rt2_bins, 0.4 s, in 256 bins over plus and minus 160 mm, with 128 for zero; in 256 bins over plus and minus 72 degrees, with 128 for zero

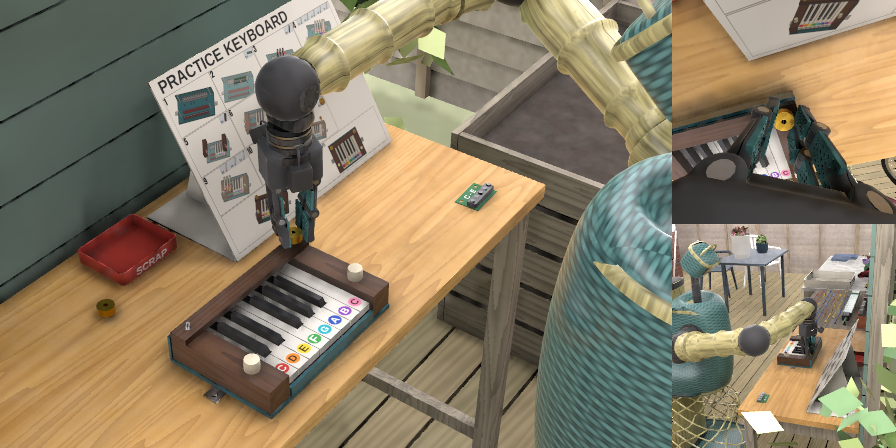R 604 52 90, -1 0 -100, -53 -85 1, 23. Camera -189 1017 1049, 47 -64 -61, -80 -60 0

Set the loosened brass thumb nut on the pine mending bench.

0 128 128 129 128 128 209 255
